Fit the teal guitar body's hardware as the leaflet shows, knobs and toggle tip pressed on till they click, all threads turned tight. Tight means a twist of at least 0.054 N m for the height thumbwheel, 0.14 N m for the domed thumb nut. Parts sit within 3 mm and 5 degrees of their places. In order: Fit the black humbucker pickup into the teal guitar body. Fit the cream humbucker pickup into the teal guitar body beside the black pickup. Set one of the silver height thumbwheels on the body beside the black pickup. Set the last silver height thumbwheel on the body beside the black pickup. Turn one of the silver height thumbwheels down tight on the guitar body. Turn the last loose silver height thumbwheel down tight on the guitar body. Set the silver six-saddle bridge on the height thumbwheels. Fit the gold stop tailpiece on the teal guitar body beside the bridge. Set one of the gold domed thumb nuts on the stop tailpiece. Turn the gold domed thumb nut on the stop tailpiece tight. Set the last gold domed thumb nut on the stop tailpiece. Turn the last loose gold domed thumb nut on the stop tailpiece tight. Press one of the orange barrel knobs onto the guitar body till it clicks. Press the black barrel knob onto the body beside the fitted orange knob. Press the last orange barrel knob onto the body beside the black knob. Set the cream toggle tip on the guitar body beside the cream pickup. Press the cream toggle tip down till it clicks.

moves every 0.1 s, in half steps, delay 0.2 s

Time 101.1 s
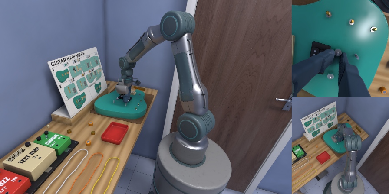C528 R478633468500600500476500403016e531510415

R517498504
R490498511
R473498509
R464498511
R466498511
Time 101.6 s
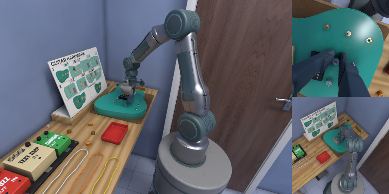C528 R483633468500600499476499403016e534508413

R478498503
R496496493
R525498485
R549498481
R543496491
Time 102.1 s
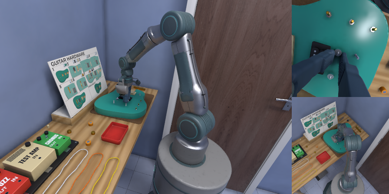C528 R478633468500600500476500403016e531510415

R519496503
R488498511
R473498509
R464498511
R466498511
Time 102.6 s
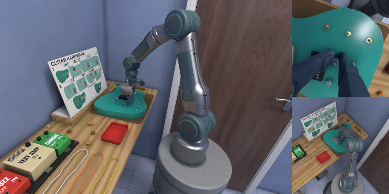C528 R483633468500600499476499403016e534508413

R478498503
R496498493
R527498485
R547496482
R541496492
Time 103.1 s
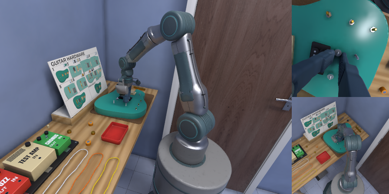C528 R478633468500600500476500403016e531510415

R517498504
R490498511
R475498508
R477496508
hold
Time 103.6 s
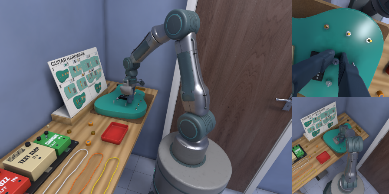C528 R482633468500600500476500403016e533509414

hold
hold
R487496507
R475496508
R478496503
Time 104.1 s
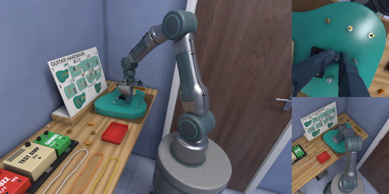C528 R480633468500600499476499403016e532509414

R494496493
R527498485
R549498481
R543496491
R517496504
